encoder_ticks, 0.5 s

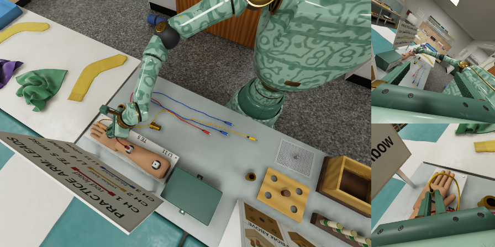R joints 46 63 -52 66 42 -71 -71, 507 -698 84, 28 -71 -65, -94 -35 -1, 10. L joints 65 40 -37 88 -67 88 -61, 496 120 417, -17 -98 -7, -89 12 44, 110. Torso joints 327. Base. Camera 656 -313 737, -36 -12 -93, -24 97 -3
2568,2769,1456,2795,2524,1237,1242,10,2792,2508,1621,3050,1288,3055,1357,110,327,0,0,2048

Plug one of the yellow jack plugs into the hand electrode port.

2571,2776,1460,2804,2542,1227,1235,0,2792,2509,1622,3051,1289,3055,1356,110,327,0,0,2048
